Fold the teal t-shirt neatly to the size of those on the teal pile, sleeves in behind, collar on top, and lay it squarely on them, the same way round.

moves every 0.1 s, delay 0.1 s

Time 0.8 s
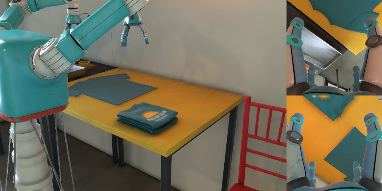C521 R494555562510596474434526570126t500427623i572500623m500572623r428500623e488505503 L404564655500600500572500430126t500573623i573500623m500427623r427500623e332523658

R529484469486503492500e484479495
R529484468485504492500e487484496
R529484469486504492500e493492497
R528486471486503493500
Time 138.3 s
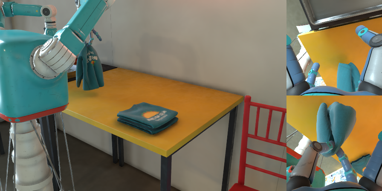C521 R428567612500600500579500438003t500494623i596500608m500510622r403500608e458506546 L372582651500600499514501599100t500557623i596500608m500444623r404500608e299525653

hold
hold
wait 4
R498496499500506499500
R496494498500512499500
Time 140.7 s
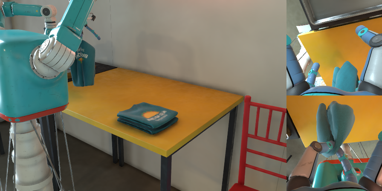C521 R420562611500600500488500401003t500494623i596500608m500510622r403500608e446497544 L372582651500600499514501599100t500557623i596500608m500444623r404500608e299525653

R494498498500519500500e491495498
R494499498500519500500e492496498
R494499499500520500500e491496498
R494499498500520500500e491496498
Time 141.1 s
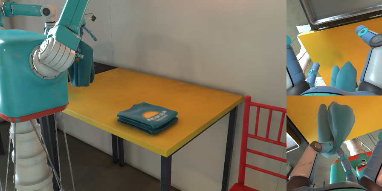C521 R418562611500600500460500408003t500494623i596500608m500510622r403500608e442495543 L372582651500600499514501599100t500557623i596500608m500444623r404500608e299525653

R494498498500520500500e491496498
R494498498500520500500e491496498
R494498499500519500500e491497498
R494499499500519500500e490497498
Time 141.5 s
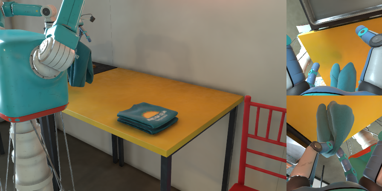C521 R416562610500600500435500424003t500494623i596500608m500510622r403500608e438494543 L372582651500600499514501599100t500557623i596500608m500444623r404500608e299525653

R494499498500520500500
R494498498500520500500
R495499498500520500500
R494499498500519500500
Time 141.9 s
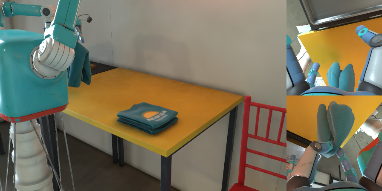C521 R413562610500600500415500447003t500494623i596500608m500510622r403500608e434492542 L372582651500600499514501599100t500557623i596500608m500444623r404500608e299525653

R494499498500519500500
R494498498501519500500
R495498498501519500500
R495499498500519500500
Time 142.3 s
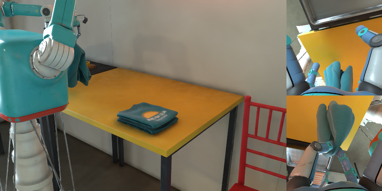C521 R411562609500600500404500473003t500494623i596500608m500510622r403500608e430491541 L372582651500600499514501599100t500557623i596500608m500444623r404500608e299525653

R494499498500519500500
R494499499500518500500e497501500
R495499499500518500500e499501501
R496498499500517500500e500501501
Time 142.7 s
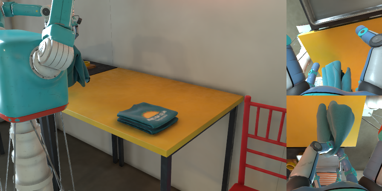C521 R409562609500600500400500500003t500494623i596500608m500510622r403500608e427491541 L372582651500600499514501599100t500557623i596500608m500444623r404500608e299525653

R495498498500517500500
R494499498500517500500e498500500
R495499498500516500500
R495499499500516500500e498500500
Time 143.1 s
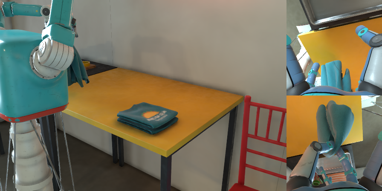C521 R407562609500600500403500525003t500494623i596500608m500510622r403500608e426491541 L372581651500600500514500599100t500557623i596500608m500444623r404500608e299525653

R495498499500516500500e499501500
R495498498500516500500e498500500
R496499498500515500500
R496499498500514500500
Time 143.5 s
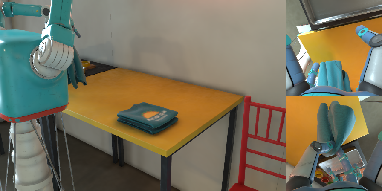C521 R405562609500600500412500547003t500494623i596500608m500510622r403500608e425491541 L372581651500600499514501599100t500557623i596500608m500444623r404500608e299525653

R495499499500514500500
R496498499500513500500
R498498499500508500500
hold
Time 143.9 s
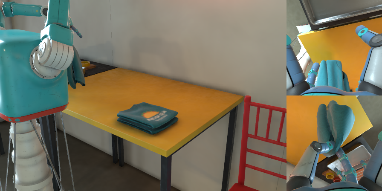C521 R404562608500600500421500561003t500494623i596500608m500510622r403500608e423491540 L372582651500600499514501599100t500557623i596500608m500444623r404500608e299525653

hold
hold
hold
hold
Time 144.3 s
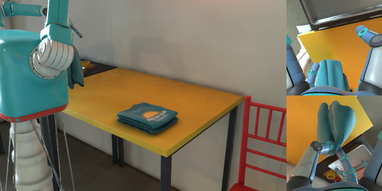C521 R404562608500600500421500562003t500494623i596500608m500510622r403500608e422490540 L372582651500600499514501599100t500557623i596500608m500444623r404500608e299525653

hold
hold
hold
hold
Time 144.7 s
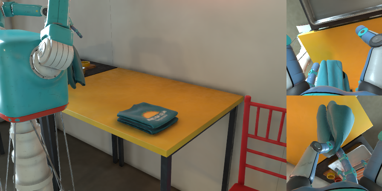C521 R404562608500600500421500562003t500494623i596500608m500510622r403500608e422491540 L372582651500600499514501599100t500557623i596500608m500444623r404500608e299525653

hold
hold
hold
hold
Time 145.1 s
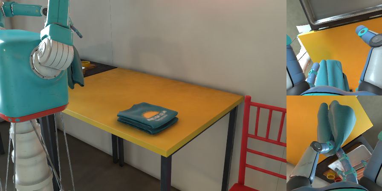C521 R404562608500600500421500562003t500494623i596500608m500510622r403500608e422491540 L372582651500600499514501599100t500557623i596500608m500444623r404500608e299525653

hold
hold
hold
hold
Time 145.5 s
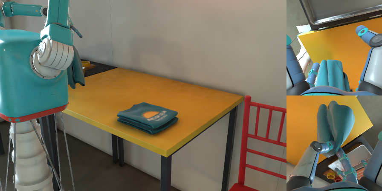C521 R404562608500600500421500562003t500494623i596500608m500510622r403500608e422491540 L372582651500600499514501599100t500557623i596500608m500444623r404500608e299525653

hold
hold
hold
hold
hold
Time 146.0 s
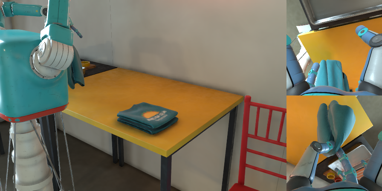C521 R404562608500600500421500562003t500494623i596500608m500510622r403500608e422491540 L372582651500600499514501599100t500557623i596500608m500444623r404500608e299525653

hold
hold
hold
hold
hold
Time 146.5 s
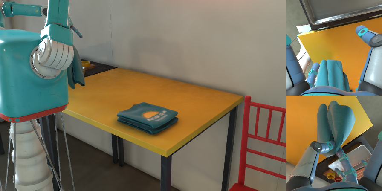C521 R404562608500600500421500562003t500494623i596500608m500510622r403500608e422491540 L372582651500600499514501599100t500557623i596500608m500444623r404500608e299525653

hold
R502506496501500501500
R505512493502500502500
R507515491502500503500
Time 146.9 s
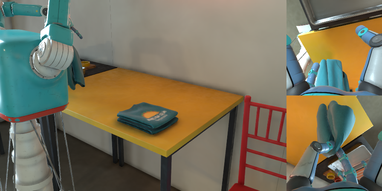C521 R405565607499600501421499562003t500494623i596500608m500510622r403500608e424490539 L372582651500600499514501599100t500557623i596500608m500444623r404500608e299525653

R507514491503500503500
R507515491503500502500
R507515491502500502500
R507515491502500502500
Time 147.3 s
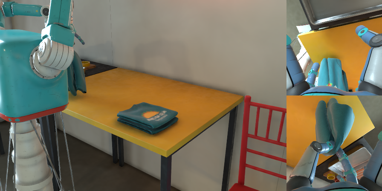C521 R407571604496600505421494562003t500494623i596500608m500510622r403500608e427488537 L372582651500600499514501599100t500557623i596500608m500444623r404500608e299525653

R507515492502500502500
R507514492502500503500
R507514491502500503500
R508514490502500502500
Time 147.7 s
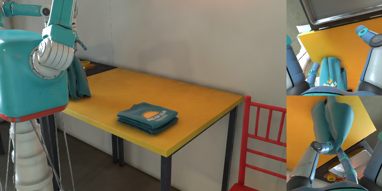C521 R410579600491599508422488561003t500494623i596500608m500510622r403500608e432487536 L372582651500600499514501599100t500557623i596500608m500444623r404500608e299525653

R510513490503500502500
R511512490503500503500
R511512490502500503500
R511512490502500503500
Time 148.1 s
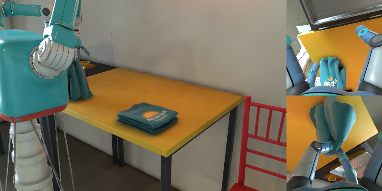C521 R415584596488599512422483561003t500494623i596500608m500510622r403500608e437487534 L372582651500600499514501599100t500557623i596500608m500444623r404500608e299525653

R511512491503500503500
R511512490503500503500
R511512490503500503500
R512512490503500503500
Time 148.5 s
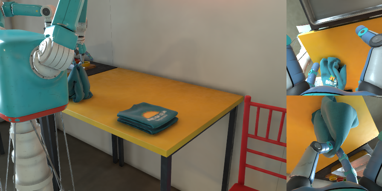C521 R419590592483597516423477560003t500494622i596500608m500510622r403500608e444487533 L372582651500600499514501599100t500557623i596500608m500444623r404500608e299525653

R511512490502500503500
R511513490502500503500
R511513490503500503500
R512512490503500503500
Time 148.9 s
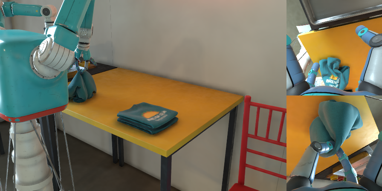C521 R424595588480596520424472559003t500494622i596500608m500510622r403500608e449489532 L372582651500600499514501599100t500557623i596500608m500444623r404500608e299525653

R513511490503500503500
R513511490503500503500
R513512489502500503500
R512512489502500503500
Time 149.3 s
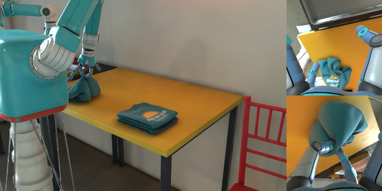C521 R430602583475594524426465557003t500494622i596500608m500510622r403500608e459492530 L372582651500600499514501599100t500557623i596500608m500444623r404500608e299525653

R512511490503500503500
R513511490503500503500
R513512490503500503500
R513512489503500502500m500496498
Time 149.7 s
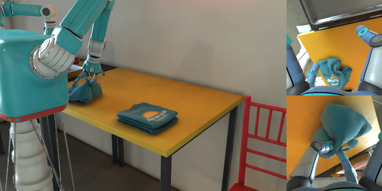C521 R435607579471591528427460556003t500494622i596500608m500510622r403500608e467496528 L372582651500600499514501599100t500557623i596500608m500444623r404500608e299525653

R512510490502500502500
R507506494501500502500
hold
hold
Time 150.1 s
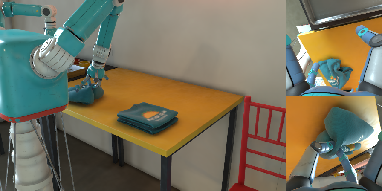C521 R438611576468590530429457555003t500494622i596500608m500510622r403500608e473500527 L372582651500600499514501599100t500557623i596500608m500444623r404500608e299525653

hold
hold
hold
R500498500
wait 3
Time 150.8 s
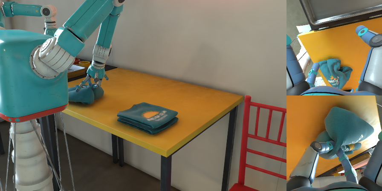C521 R438610576469590530429457555003t500494622i596500608m500510622r403500608e473500527 L372582651500600499514501599100t500557623i596500608m500444623r404500608e299525653

R505503500500500499500
R510507501
R513509501499500499500
R513509501499500499500
R512509501499500498500
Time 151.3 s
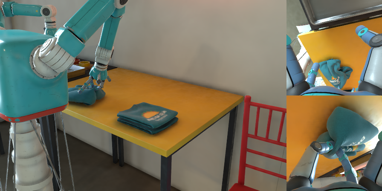C521 R442613576469591529428458555003t500494622i596500608m500510622r403500608e475502527 L372582651500600499514501599100t500557623i596500608m500444623r404500608e299525653

R512509501499500498500
R513509501499500499500
R513508502499500499500
R510507502498500498500
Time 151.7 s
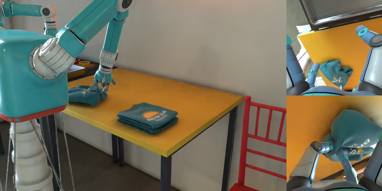C521 R448618577471592528427460556003t500494622i596500608m500510622r403500608e478506528 L372582651500600499514501599100t500557623i596500608m500444623r404500608e299525653

R507505502498500498500
R506504502498501498500
R507504503499500498500
R507504503499500497500
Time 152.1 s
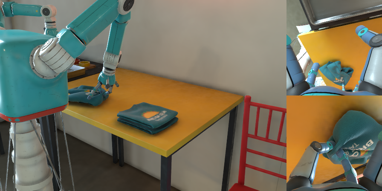C521 R451621577473593525427464557003t500494622i596500608m500510622r403500608e478507530 L372582651500600499514501599100t500557623i596500608m500444623r404500608e299525653

R507504502498500498500
R506504503498500498500
R506504503498500498500
R507504502498500498500
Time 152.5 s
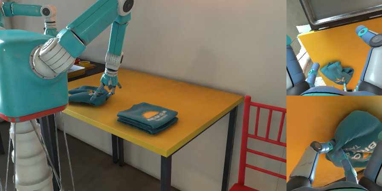C521 R455623579477595522425468558003t500494622i596500608m500510622r403500608e477509533 L372582651500600499514501599100t500557623i596500608m500444623r404500608e299525653

R506504502499500498500
R504502501
hold
hold
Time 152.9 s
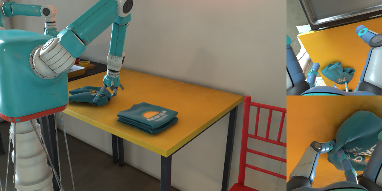C521 R457625579478595521425470558003t500494623i596500608m500510622r403500608e477510534 L372582651500600499514501599100t500557623i596500608m500444623r404500608e299525653

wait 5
Rt500490501i501500500m500505502r500500501
R500499500t500479500m500516501
Rt500473499m500525501
Rt500484499m500517500
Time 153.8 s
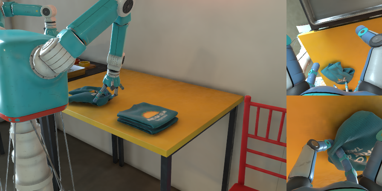C521 R457625580479595521425470558024t500480623i597500607m500518623r403500608e477510534 L372582651500600499514501599100t500557623i596500608m500444623r404500608e299525653

Rt500495500i499500501m500508500
Rm500501500
hold
hold
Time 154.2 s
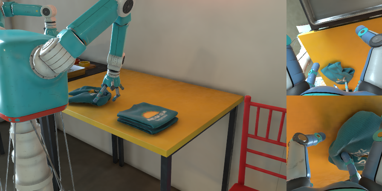C521 R457625580479595521425470558046t500471623i596500608m500530623r404500608e477510534 L372582651500600499514501599100t500557623i596500608m500444623r404500608e299525653

hold
hold
hold
R500499499
hold
hold
R500498499
hold
hold
R500499499
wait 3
R502498498 L506500498t500493500i501500500m500505500
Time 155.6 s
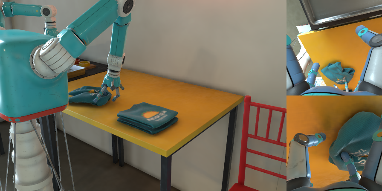C521 R458625579479595521425470558046t500471623i596500608m500530623r404500608e477510534 L372582651500600499514501599100t500557623i596500608m500444623r404500608e299525653

R506497495 L513501496500501500500t500485500m500513500
R509497493 L519502495e520495506
R509497493 L521502495501502500500t500493500m500512500
R508497494 L524502494t500498500m500512500
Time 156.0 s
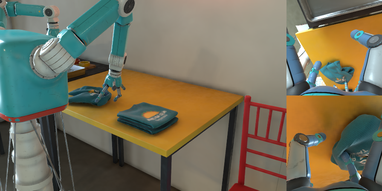C521 R460625577479595521425470558046t500471623i596500608m500530623r404500608e479510530 L378583649500600499515501599076t500544623i597500608m500454623r404500608e307524655

R506497494 L526503494500502500500t500498500m500512500
R504495495499500499500 L528504494500502500500t500493500m500512500
R502492495498500498500 L529504493500503499500t500489500m500505500
R501489494 L531504492500503499500t500488500m500505500
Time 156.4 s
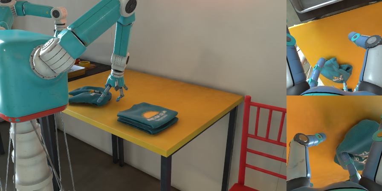C521 R463623575479596520424471559046t500471623i596500608m500530623r404500608e479508528 L389585647499600500518500598058t500539623i597500608m500468623r404500608e320524658

R501487493498500498500 L532505492500503500500t500497500i499500501m500506499r501500501
R501486492498500498500e495489493 L534505492500503500500t500498500i499500500m500502500r499500500
R500485492498500497500e495488492 L533505492t500497499m500503499r501500500
R501484491498500497500e494487490 L534504492500502499500t500493498i499500501m500507498r502500502
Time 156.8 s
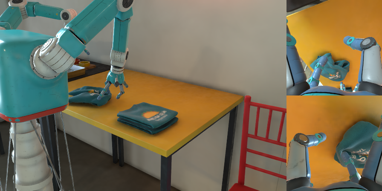C521 R463618572482597517424475560046t500471623i596500608m500530623r404500608e477503525 L403587643499600500523501597047t500532623i595500610m500472623r403500608e335524658

R502483491498500497500e494487489 L534505492500503500500t500499500i502500498m500501500r500500499
R502483491497500497500e496488488 L533505492500503500500t500501501i502500498m500497501r497500497
R501482490497500497500e496488487 L533505492500503499500i503500497r497500497
R501483490498500498500e496489486 L531504492501503499500m500497501
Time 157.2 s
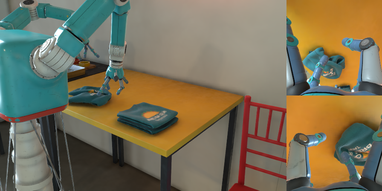C521 R464611568486598514423481560046t500471623i596500608m500530623r404500608e475497520 L418590639499600499526501596043t500529623i593500611m500473623r406500611e350526656

R502483490498500497500e496490486 L530504492501503500500i502500498
R502484491497500497500 L528503493500502500500
R501484492497500498500 L526503494500502499500
R500485493498500498500 L523503494500502499500i502500498
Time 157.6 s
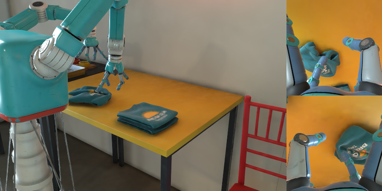C521 R465605564490599510422486561046t500471623i596500608m500530623r404500608e473493514 L431592636499600500530501595045t500530623i592500612m500471623r406500611e362529652

R501487493499500498500e498494489 L521503494500502500500
R501489493498500498500e499496491 L519502495i504500496
R500491495e499496493 L516501496500501499500
R499494497499500499500e499497496 L509500498
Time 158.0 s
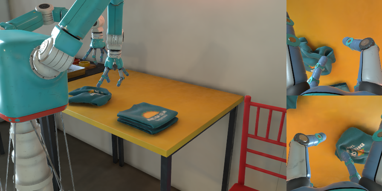C521 R466600562492599507422489562046t500471623i596500608m500530623r404500608e471490510 L440594633499600499532501595045t500530623i592500613m500471623r406500611e370531649

hold
R500498499 L500499499501500500500
hold
L500498498500501500500t500504500m500496500
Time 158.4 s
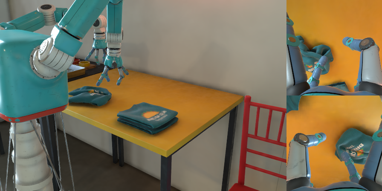C521 R466599561493600507422490562046t500471623i596500608m500530623r404500608e471490510 L441594633500600500533500594045t500530623i592500612m500471623r406500611e371531648

L501499496500504500500t500507500m500492500
L503501492500507500500m500493500
L505503488500509500500
L506504486500511500500
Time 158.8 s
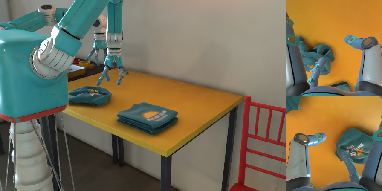C521 R466599561493600507422490562046t500471623i596500608m500530623r404500608e471490510 L442595632500600500538500593057t500535623i592500612m500465623r406500611e372532648

L507505485500513500500
L508505484500514500500
L509505483500516500500
L509505482500516500500
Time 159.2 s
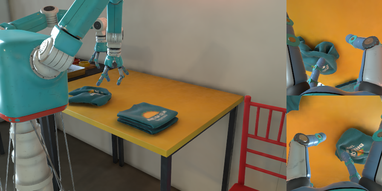C521 R466599561493600507422490562046t500471623i596500608m500530623r404500608e471490510 L445597625500600500554500584060t500537623i592500612m500463623r406500611e376534645

L509506481500516500500
L509506481500517500500
L509506481500517500500
L509506481500516500500
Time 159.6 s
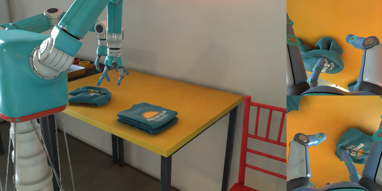C521 R466599561493600507422490562046t500471623i596500608m500530623r404500608e471490510 L449601616499600500576501566060t500537623i592500612m500463623r406500611e382537640

L509506482500516499500
L508505483500515499500
L507504485500513500500
L506504486500512500500
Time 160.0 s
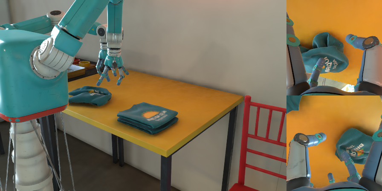C521 R466599561493600507422490562046t500471623i596500608m500530623r404500608e471490510 L452603610500600500587500549060t500537623i592500612m500463623r406500611e386539637

L506503488500511500500
L505502490500509500500
L502501494
hold
